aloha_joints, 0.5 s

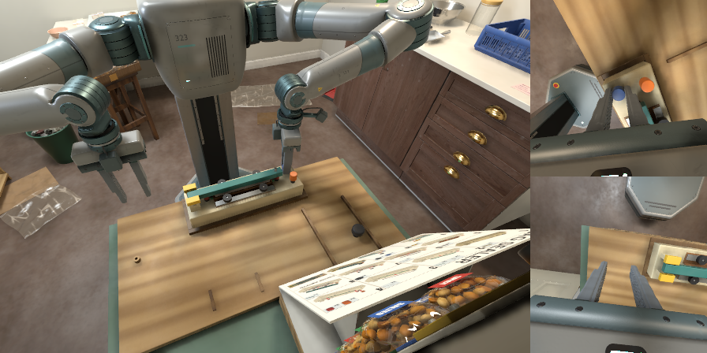R joints 87 57 -78 128 -86 98 71, 474 -279 173, 0 0 -100, 0 100 0, 46. L joints 103 36 -114 131 87 -71 -14, 450 149 89, 1 0 -100, 96 -29 1, 25. Torso joints 675. Base. Camera 982 -131 688, -63 25 -73, 36 93 0
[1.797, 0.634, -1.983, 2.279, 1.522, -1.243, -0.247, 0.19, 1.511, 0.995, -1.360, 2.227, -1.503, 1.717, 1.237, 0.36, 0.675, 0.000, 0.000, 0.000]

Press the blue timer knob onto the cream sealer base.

[1.785, 0.632, -1.988, 2.271, 1.514, -1.239, -0.251, 0.00, 1.512, 0.993, -1.360, 2.221, -1.501, 1.718, 1.234, 0.36, 0.673, 0.000, 0.000, 0.000]
